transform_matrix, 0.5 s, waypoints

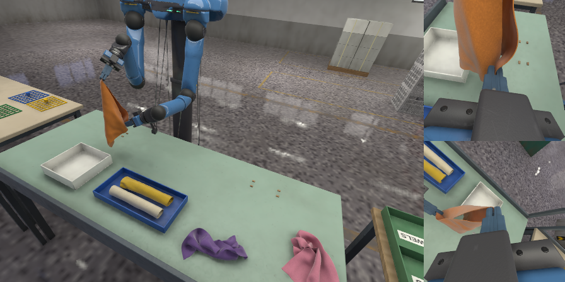R 525 -44 454, 78 5 -62, 52 -59 62, 2. L 510 52 216, 11 -86 -50, -99 -6 -11, 2. Base. Camera 1206 836 824, -75 -31 -58, -43 90 8
right matrix: 0.337 0.522 0.783 0.525 0.806 -0.589 0.046 -0.044 0.486 0.616 -0.620 0.454; gripper: 0.002
left matrix: -0.063 -0.992 0.106 0.510 -0.510 -0.059 -0.858 0.052 0.858 -0.108 -0.502 0.216; gripper: 0.002
base: 0.000 0.000 0.000

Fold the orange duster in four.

right matrix: 0.499 0.411 0.763 0.521 0.563 -0.823 0.076 -0.056 0.659 0.392 -0.642 0.445; gripper: 0.001
left matrix: -0.084 -0.982 0.169 0.509 -0.594 -0.087 -0.799 0.075 0.800 -0.167 -0.577 0.225
